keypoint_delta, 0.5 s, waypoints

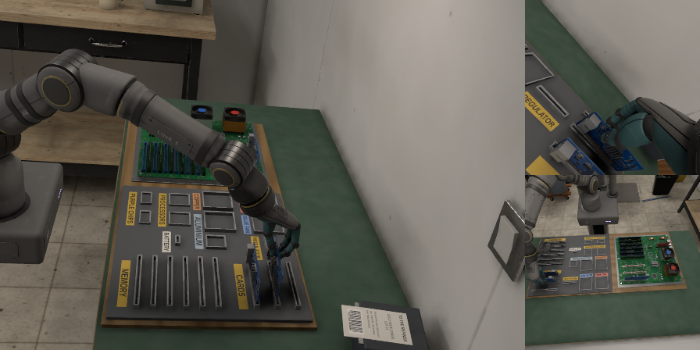R 123 711 964, 0 100 -1, 99 0 12, 0, tips 13 34 105, 20 46 105, 6 45 106. Base. Camera 798, 7 49 87, 99 -13 0

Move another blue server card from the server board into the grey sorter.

R498511504499500493508499494t500508498i499497499m499495498 B500500500
